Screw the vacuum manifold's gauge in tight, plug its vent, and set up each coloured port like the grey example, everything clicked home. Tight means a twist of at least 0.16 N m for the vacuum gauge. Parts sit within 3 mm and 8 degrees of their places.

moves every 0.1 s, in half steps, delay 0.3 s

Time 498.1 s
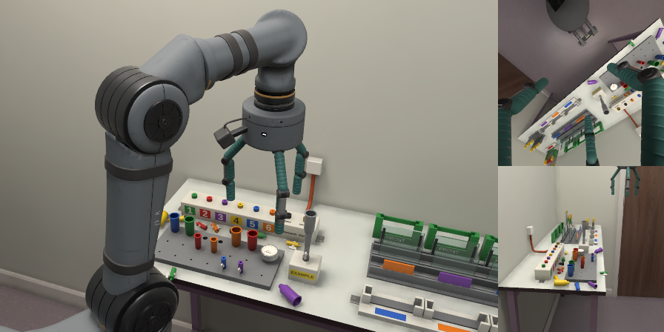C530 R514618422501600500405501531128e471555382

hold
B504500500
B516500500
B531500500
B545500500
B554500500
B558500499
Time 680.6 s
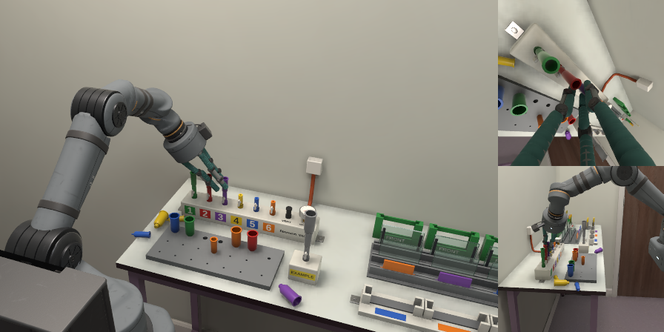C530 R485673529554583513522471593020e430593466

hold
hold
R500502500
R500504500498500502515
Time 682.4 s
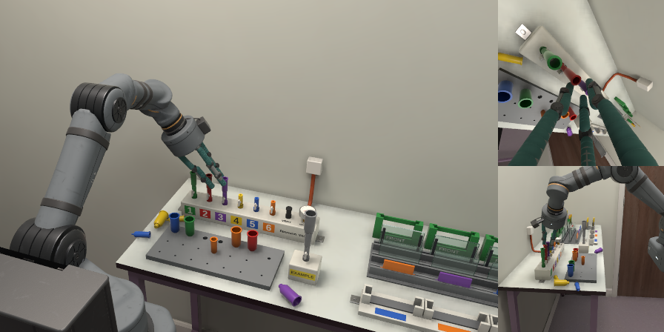C530 R481667528551585511522474594031e429588464

R422504484484450521500
R435522487486450521500
R449546490486446523500
R461568493490442525500e522508502
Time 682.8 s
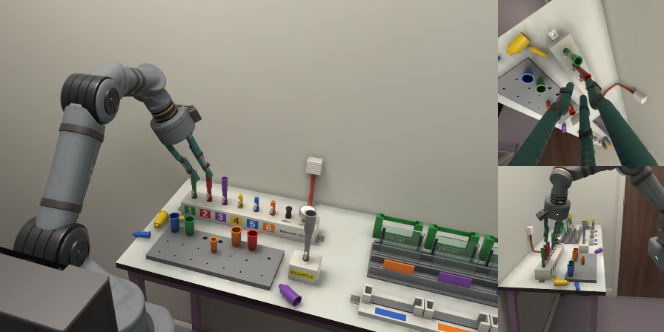C530 R469662525537592514499486599031e427582458

R475590494494440525500
R486596495498442522500
R496576498499458516500
R502552500501476510500
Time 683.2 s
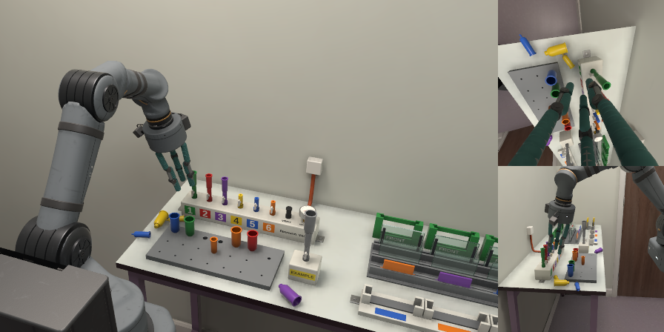C530 R458673523515597516460491591031e431582459

R502524500500490504500
hold
R500500500
hold
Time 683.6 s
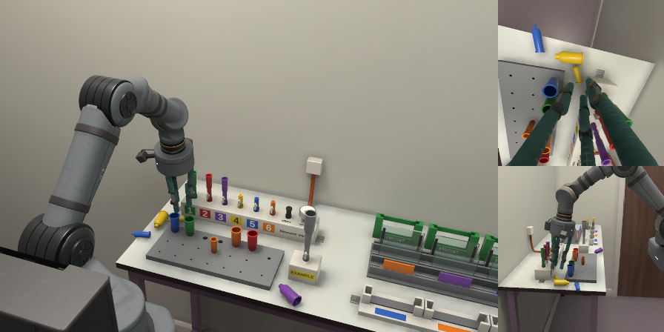C530 R457688523501598517438487578031e437586462

hold
R500506502
R501514506
R501528506
R501538506500498500500
R500538502
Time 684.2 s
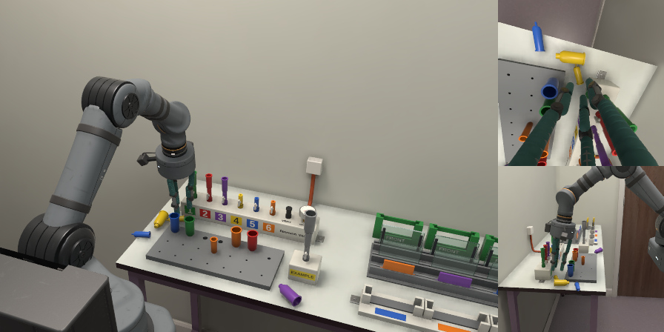C530 R457689523501598517438487577031e437587463

R500534500
R500524500
R500514500
R500506500
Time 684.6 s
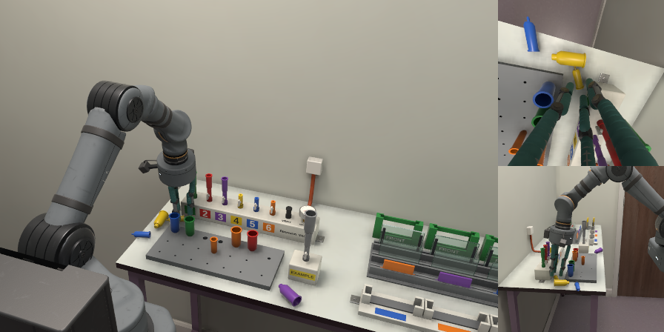C530 R457696524501599517437487577031e439590466

hold
hold
R500500500500500500477
hold
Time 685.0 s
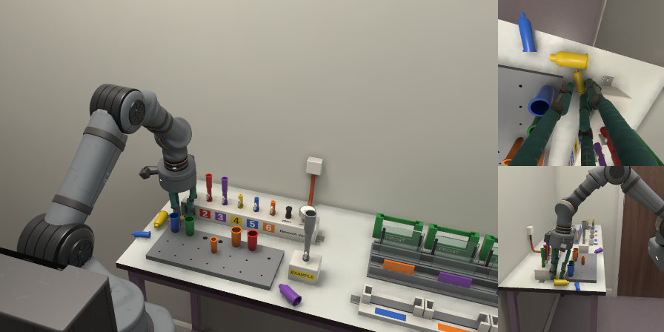C530 R457699524501599517437487577031e439591467

hold
hold
hold
hold
hold
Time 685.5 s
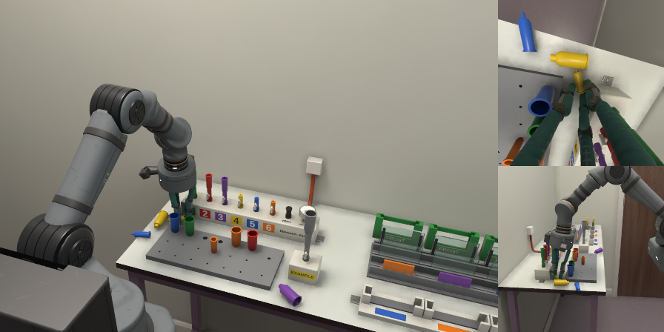C530 R457699524501599517437487577021e439591467

hold
hold
hold
R500498502
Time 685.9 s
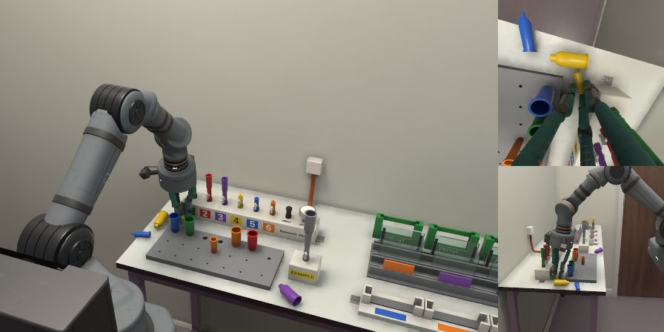C530 R457699524501599517437487577020e439591467

R500492502
R502484500
R500472500
R500454500
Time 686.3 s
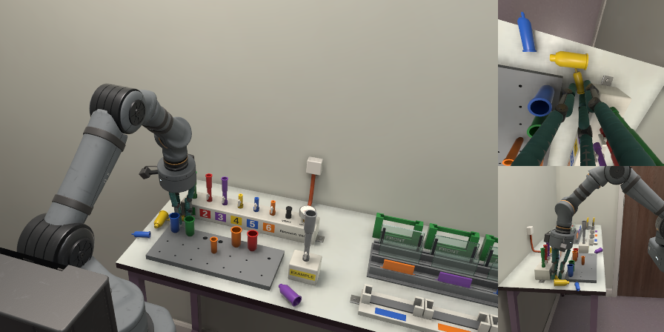C530 R457699524501598517437487577020e439591467

R500436500
R500410500500504500500
R498390500500508500500
R498380500498512502500
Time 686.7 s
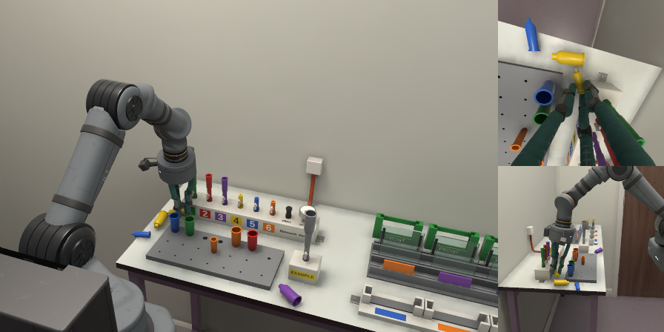C530 R457689524501598518437487577020e438586464

R502378498498516502500
R509380491498518500500
R515382483498520500500
R525394468498520502500
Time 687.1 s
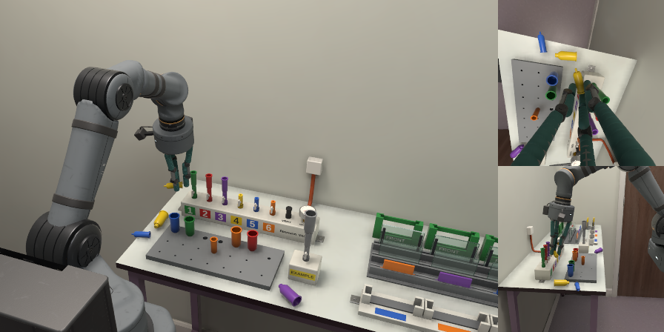C530 R457664524502598518444487582020e436578457

R540412454498522502500
R555432437498522500500
R566452422498522500500
R575472411498524500500e508488457
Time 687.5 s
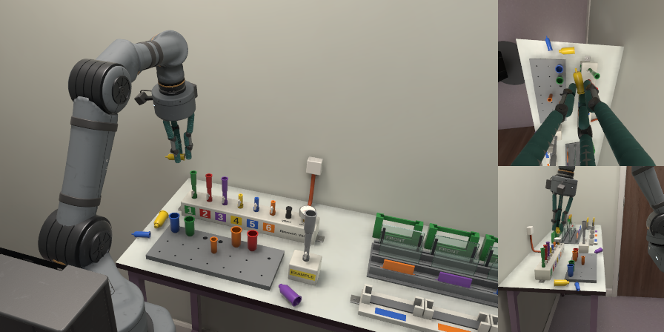C530 R463641518504598517457487589020e437573451

R580490407498526500500
R578510407498526500500
R578524407498524498500
R569544418498522498500
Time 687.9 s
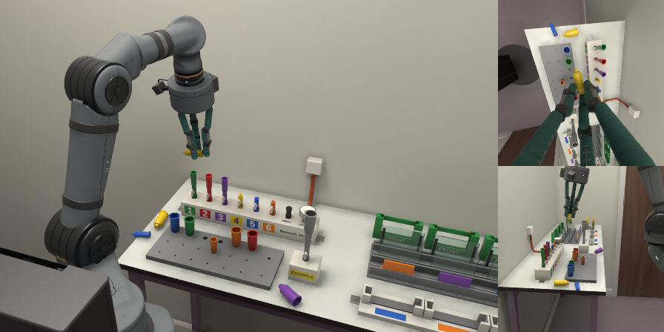C530 R478634500507598516473486595020e439570441

R558562431498522498500
R544584448498520498500
R533602461498520500500
R520616476500518498500
